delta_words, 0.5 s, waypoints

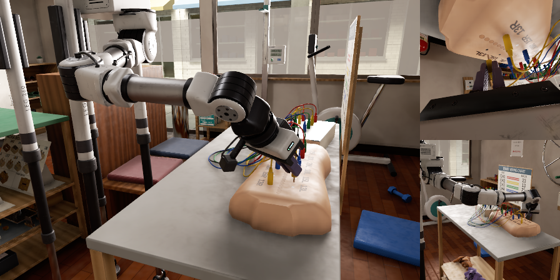R 162 242 576, 57 73 39, -56 -1 83, 10. Base. Camera 1130, -1 30 96, 100 3 0

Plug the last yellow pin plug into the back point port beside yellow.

R left 2 down 12 near 2 tipaway 1 close 10 B500500500
